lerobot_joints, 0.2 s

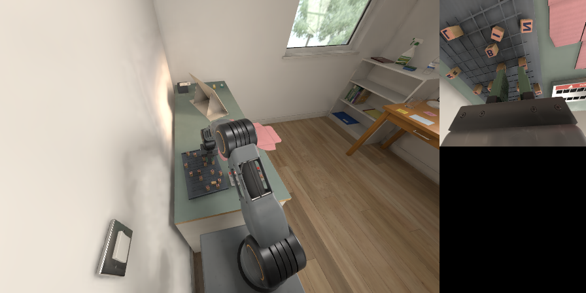R joints -10 48 86 2 45 11, 580 99 69, 2 3 -100, -4 -100 -3, 21. Torso joints 517. Base. Head -11 46. Camera 19 150 746, 68 -14 -72, -20 -98 0
{"j1.pos": -10.3, "j2.pos": 48.0, "j3.pos": 85.8, "j4.pos": 1.9, "j5.pos": 44.8, "j6.pos": 11.0, "grip.pos": 22, "t1.pos": 516.8, "forward.pos": 0.0, "left.pos": 0.0, "turn_left.pos": 0.0, "pan.pos": -11.5, "tilt.pos": 45.8}

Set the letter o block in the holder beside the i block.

{"j1.pos": -14.2, "j2.pos": 56.6, "j3.pos": 69.5, "j4.pos": 2.4, "j5.pos": 51.3, "j6.pos": -8.2, "grip.pos": 22, "t1.pos": 516.8, "forward.pos": -0.1, "left.pos": 0.0, "turn_left.pos": 0.0, "pan.pos": -11.6, "tilt.pos": 45.7}
